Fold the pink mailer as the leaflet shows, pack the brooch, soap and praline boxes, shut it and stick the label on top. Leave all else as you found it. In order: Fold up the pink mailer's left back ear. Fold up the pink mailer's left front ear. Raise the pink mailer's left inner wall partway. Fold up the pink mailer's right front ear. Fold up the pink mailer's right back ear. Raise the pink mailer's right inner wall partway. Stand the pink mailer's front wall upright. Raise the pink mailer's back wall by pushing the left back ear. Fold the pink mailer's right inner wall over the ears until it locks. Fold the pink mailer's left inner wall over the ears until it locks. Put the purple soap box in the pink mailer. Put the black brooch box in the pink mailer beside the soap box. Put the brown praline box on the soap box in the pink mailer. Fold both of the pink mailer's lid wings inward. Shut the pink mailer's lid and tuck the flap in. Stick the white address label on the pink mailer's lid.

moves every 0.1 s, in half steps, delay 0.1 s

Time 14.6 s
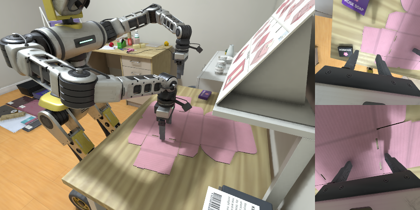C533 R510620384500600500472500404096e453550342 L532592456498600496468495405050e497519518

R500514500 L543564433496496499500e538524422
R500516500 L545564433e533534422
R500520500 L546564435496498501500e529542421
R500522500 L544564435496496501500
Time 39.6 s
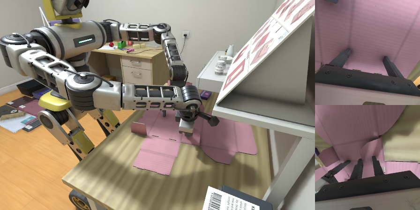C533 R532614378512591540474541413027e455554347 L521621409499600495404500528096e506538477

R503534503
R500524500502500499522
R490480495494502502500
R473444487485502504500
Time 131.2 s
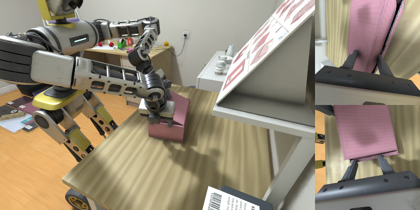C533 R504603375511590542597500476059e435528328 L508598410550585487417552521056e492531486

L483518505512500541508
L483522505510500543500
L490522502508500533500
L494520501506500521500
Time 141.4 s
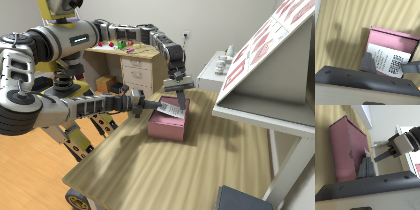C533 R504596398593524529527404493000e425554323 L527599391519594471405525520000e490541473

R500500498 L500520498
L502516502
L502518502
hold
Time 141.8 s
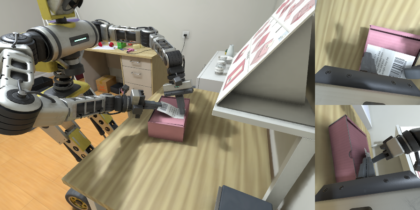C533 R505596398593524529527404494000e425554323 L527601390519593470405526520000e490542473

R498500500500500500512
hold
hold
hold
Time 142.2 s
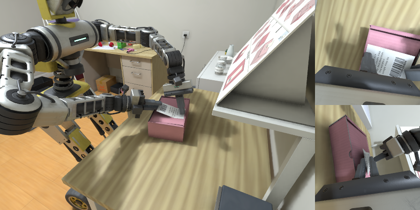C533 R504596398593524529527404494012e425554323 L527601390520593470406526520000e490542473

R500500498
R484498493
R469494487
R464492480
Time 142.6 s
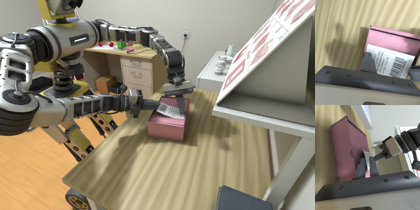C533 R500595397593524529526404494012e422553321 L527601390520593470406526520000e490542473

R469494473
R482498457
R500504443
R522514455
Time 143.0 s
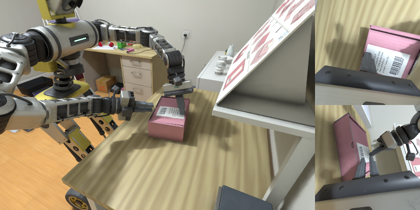C533 R496595388593524529527404494012e412551316 L527601390520593470406526520000e490542473

R536522475
R529526491
R515526495
R506522497
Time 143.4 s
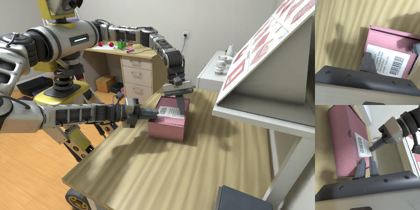C533 R501599385593523529526404494011e413552317 L527601390520593470406526520000e490542473

R504522497
L500518502
R504520497
hold
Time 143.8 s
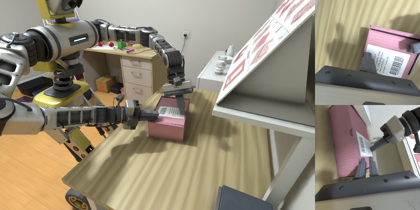C533 R501600385593522529525403494010e413553317 L527601390520593470406527520000e490542473

hold
L491516504503500506500
L477514506504502509500
L457516510504502511500
L443518512504502511500
L437518514505502513500e505496517
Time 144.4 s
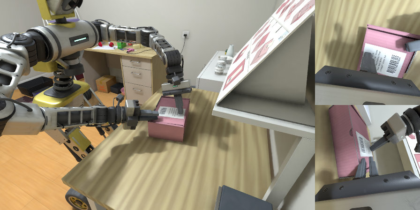C533 R501600385593522529525403494010e413553317 L523601391518594470405524520000e491542476

L437518512504502513500
L435518512504502513500
L437518514504502513500
L447516512504502511500
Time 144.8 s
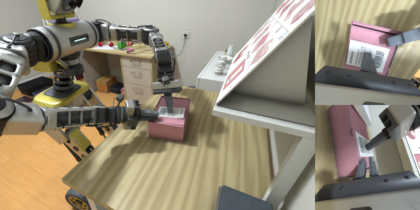C533 R501600385593522529525403494010e413553317 L511602394512595471404519521000e492541480

L457516508504502511500
L465516507
L469516506503502508500
L476514504
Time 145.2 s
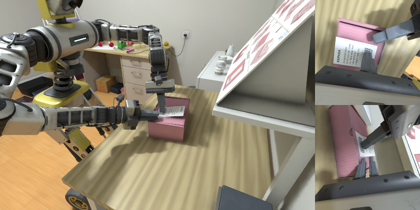C533 R501600385593522529525403494010e413553317 L505602395509596472404515522000e492541481

hold
hold
hold
L492480503
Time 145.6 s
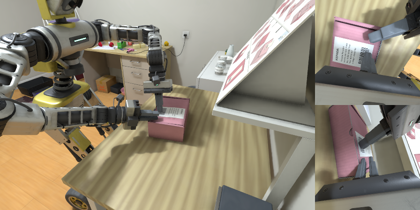C533 R501600385593522529525403494010e413553317 L503602396508596473404514522000e492541482

R502514498 L494448511501500504540
R500492498 L503436536500498498500
R493470497501502504529 L506450564499498494500
R473458495 L507458582497500492500e501470585
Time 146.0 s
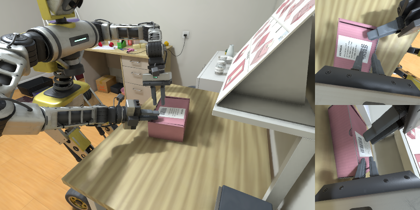C533 R502598384593523529526404493012e412551316 L503593401508596473403514522040e493535490

R450462493500500498500 L506462588497500492500e495468592
R437472491 L506464590497498492500
R433476490499500496500 L507466592497498492500
R433474490 L507464592497500492500
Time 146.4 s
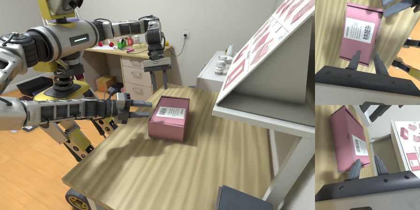C533 R491591383593523529525403494040e400547313 L504584420514594470404521520040e490530511

R437478491499500496500 L506468586499500492500
R462488495 L504480552
R487496498
L502502500
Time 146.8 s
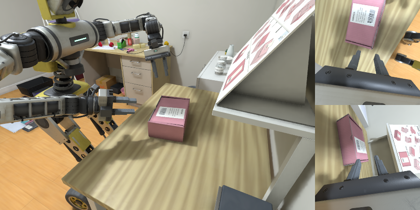C533 R480587381594521529523403494040e391545312 L505578435519593469405526520040e486529523

hold
hold
hold
hold
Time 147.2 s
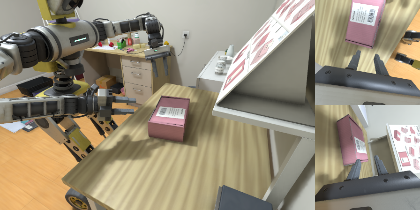C533 R480587381594521529523403494040e391545312 L505578435519593469405525520040e486529523

hold
hold
hold
hold
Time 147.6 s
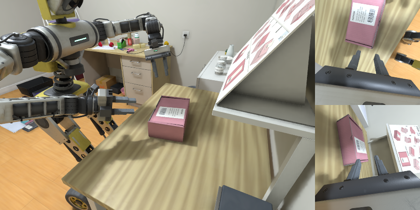C533 R480587381594521529523403494040e391545312 L505579435519593469405525520040e486529523

hold
hold
hold
hold
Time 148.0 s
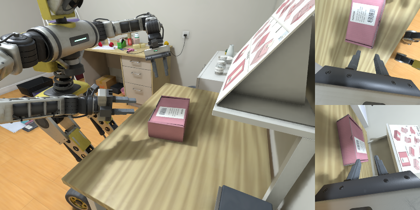C533 R480587381594521529523403494040e391545312 L505579435519593469405525520040e486529523

done
